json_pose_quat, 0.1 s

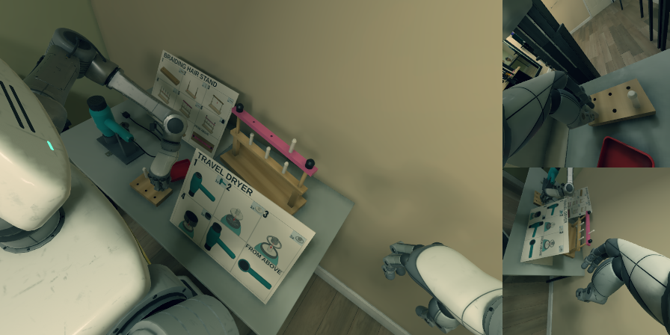R 363 -418 460, 22 -14 -96, 51 86 -1, 43, tips 14 21 134, 26 80 136, 7 80 135, -11 44 71. L 345 258 62, -1 -1 -100, 92 38 -1, 4, tips 16 -38 134, 26 -60 136, 6 -58 134, -11 -44 70. Base. Camera 102 -264 861, 52 34 -78, 66 -75 11
{"right": {"position": [0.363, -0.418, 0.460], "rotation": [0.127, 0.262, 0.956, -0.041], "gripper": 0.043, "thumb": [0.014, 0.021, 0.134], "index": [0.026, 0.080, 0.136], "middle": [0.007, 0.080, 0.135], "ring": [-0.011, 0.044, 0.071]}, "left": {"position": [0.345, 0.258, 0.062], "rotation": [0.001, -0.555, -0.832, 0.004], "gripper": 0.004, "thumb": [0.016, -0.038, 0.134], "index": [0.026, -0.060, 0.136], "middle": [0.006, -0.058, 0.134], "ring": [-0.011, -0.044, 0.070]}, "base": [0.000, 0.000, 0.000]}

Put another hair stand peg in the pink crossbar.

{"right": {"gripper": 0.044, "thumb": [0.014, 0.020, 0.134], "index": [0.025, 0.080, 0.136]}, "left": {"position": [0.345, 0.258, 0.072], "gripper": 0.001, "thumb": [0.017, -0.047, 0.132], "index": [0.024, -0.053, 0.134], "middle": [0.006, -0.056, 0.134], "ring": [-0.011, -0.044, 0.067]}}
